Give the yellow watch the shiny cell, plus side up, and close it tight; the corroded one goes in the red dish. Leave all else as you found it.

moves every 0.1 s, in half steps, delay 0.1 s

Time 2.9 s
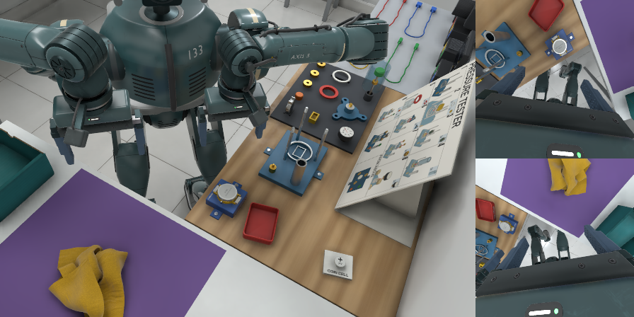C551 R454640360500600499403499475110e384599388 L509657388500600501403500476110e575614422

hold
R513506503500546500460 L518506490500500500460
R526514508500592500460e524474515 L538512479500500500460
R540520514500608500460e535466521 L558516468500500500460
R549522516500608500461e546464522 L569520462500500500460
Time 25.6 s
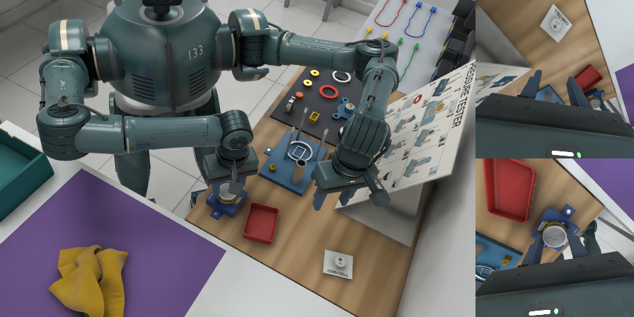C551 R511693378500600500405500468046e436633366 L562673359500600500403500476050e588631429

R500502500500382500500
R500502500500382500500
R500502500500392500500e500508498
R500498500500432500500
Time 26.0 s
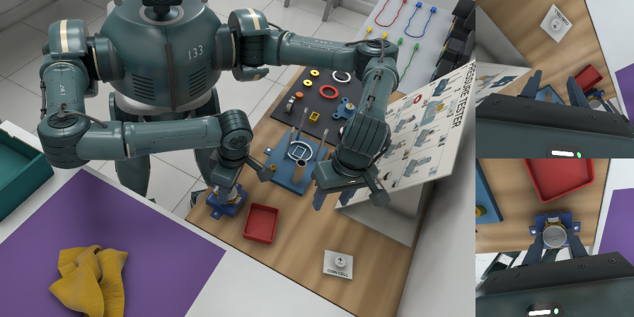C551 R511693378500600500464500407046e436637365 L562673359500600500403500476050e588631429

R500492500500474500500
hold
hold
hold
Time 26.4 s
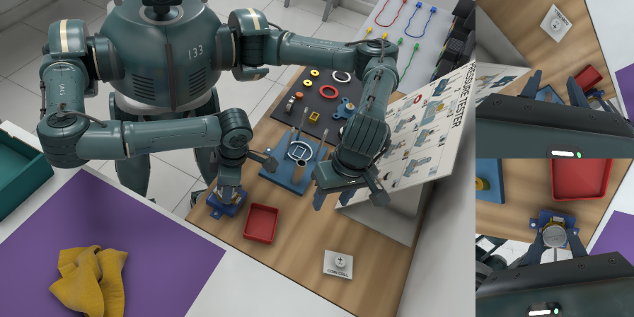C551 R511692378500600500495500400046e436637365 L562673359500600500403500476050e588631429

R500484500500510500500
R499468496500520500500 L496500501500500500486
R490456484500524500500 L481502508
R480456466500524500500 L462504515
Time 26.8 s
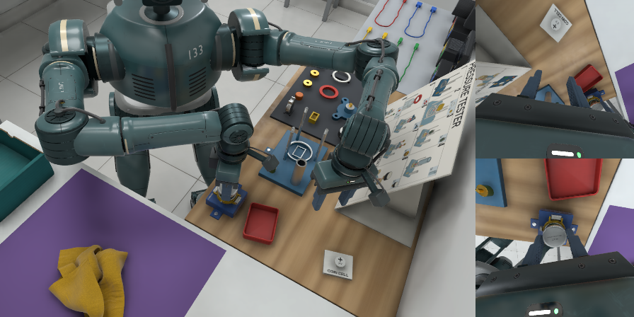C551 R511687378500600500485500401046e436635365 L561673359500600500403500476046e588631429

R464470442500524500500 L443508521
R455488426500524500500 L428510526
R449498417500522500500 L419510531
R448500415500522500500 L411510534e487488487
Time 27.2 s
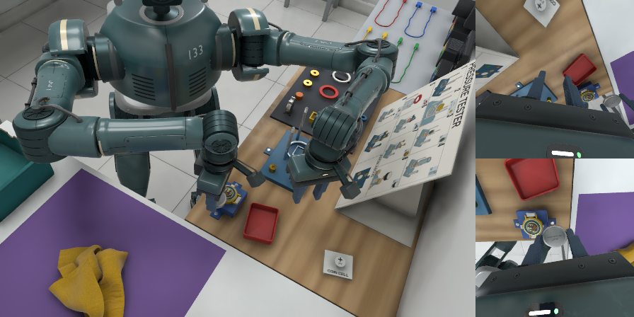C551 R503682364500600500467500405046e428632364 L548675364500600500403500476036e588631428

R448502415500524502500 L409512535500500500500
R448502415500524502500 L409512535
R454500422498522500500 L409512535
R460500433498522500500 L409514535
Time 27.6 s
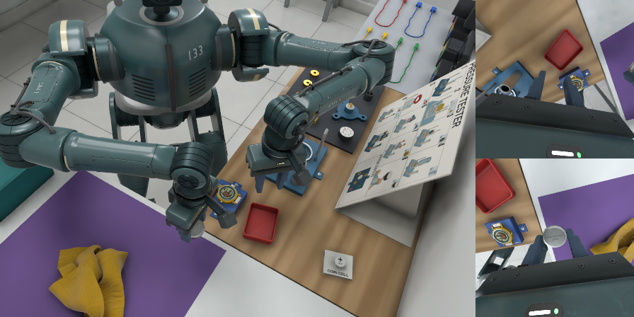C551 R493682348500600501453501412046e419634362 L531677371501600500403501476036e584629424

R470500447498524500500 L421520530
R477500462500522500500 L434526525e473492473
R487500478500514500500 L458532516
L481532508
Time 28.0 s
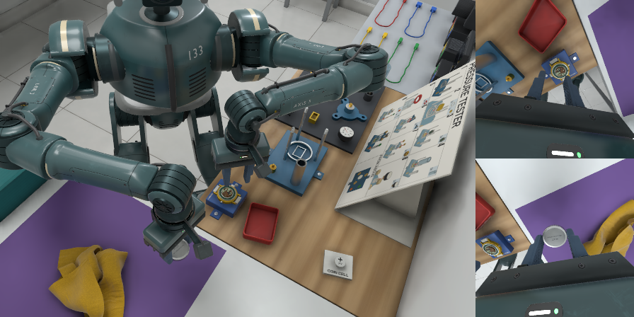C551 R486682335500600500438500421046e415635361 L512682378500600500403500476036e578627417

L495522503
hold
hold
hold
L495510497
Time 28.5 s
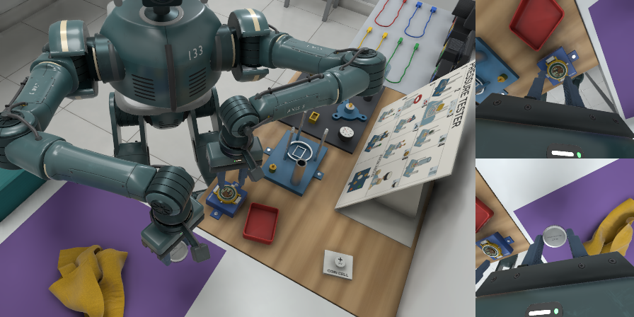C551 R486682335500600500437500422046e415635361 L511686379500600500403500476036e577629415

L489522496
L491528498
L496528501
L500526500
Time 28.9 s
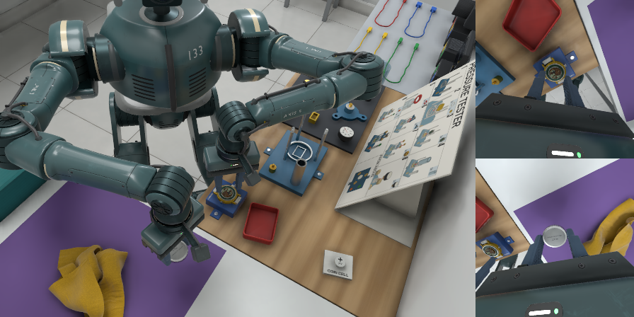C551 R486682335500600500437500422046e415635361 L509690378500600500403500476036e576630413

L500520500
L500514500
L500508500
L500504500
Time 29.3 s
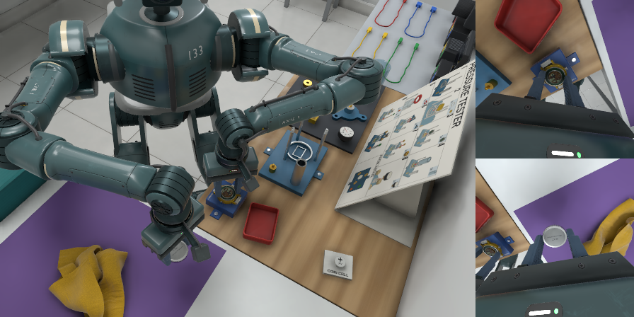C551 R486682335500600500437500422046e415635361 L509694378500600500403500476036e576632412

hold
L500502500500500500478
hold
hold
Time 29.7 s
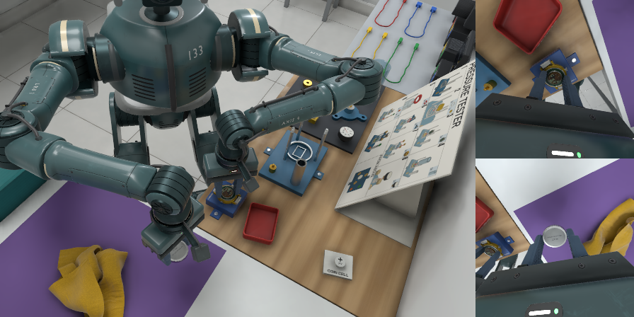C551 R486682335500600500437500422046e415635361 L509694378500600500403500476032e576633412

hold
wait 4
L502486500
L503470497
L514456489
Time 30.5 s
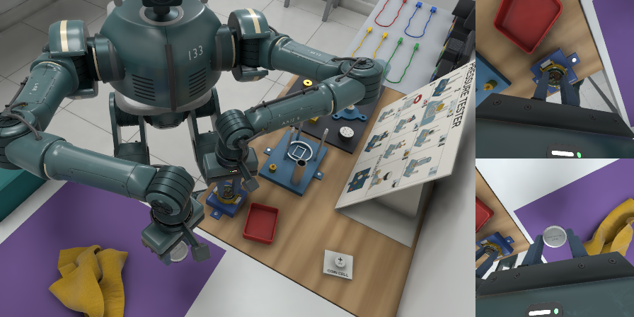C551 R486682335500600500437500422046e415635361 L509694378500600500403500476023e576632413

L530454479
L553468461e517490521
L570486447
L572498447
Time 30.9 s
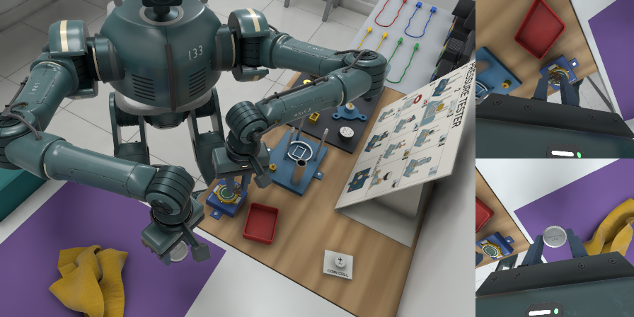C551 R486682335500600500437500422046e415635361 L514685375500600500403500476023e578630416

L564506455
L546514467
L528520479
L512516489
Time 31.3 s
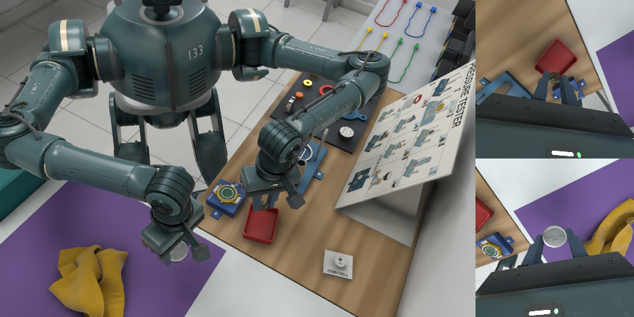C551 R486682335500600500437500422046e415635361 L528686364500600501403500476023e582632418

hold
hold
hold
hold
L494516499
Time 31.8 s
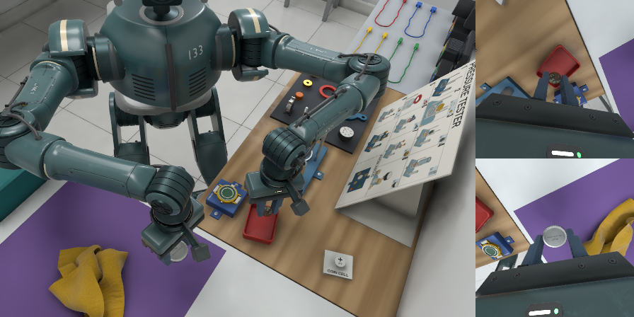C551 R486682335500600500437500422046e415635361 L531688362500600500403500476023e582634418

L488534501
L492546500
L498548500e499514494
L500540500
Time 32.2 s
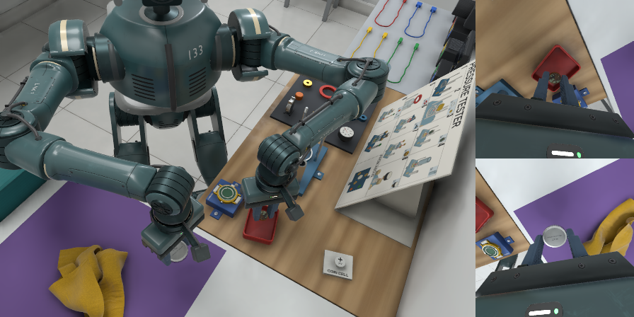C551 R486682335500600500437500422046e415635361 L529694362500600500403500476023e582636417

L498530500
L500520500
L500512500500500500510
L500506500500500500509
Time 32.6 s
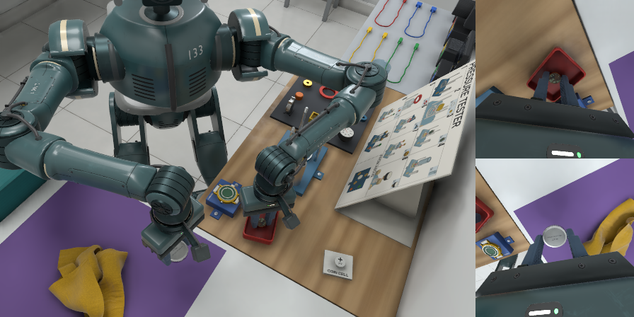C551 R486682335500600500437500422046e415635361 L529701362500600500403500476023e582638416

L500502500
hold
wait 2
L500482500
L502464500
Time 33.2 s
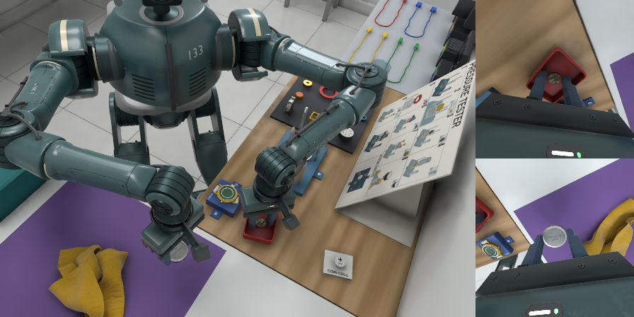C551 R486682335500600500437500422046e415635361 L529702362500600500403500476032e582639416

L509444496
L522436489500500500508
L550450474
L577472458e509494514
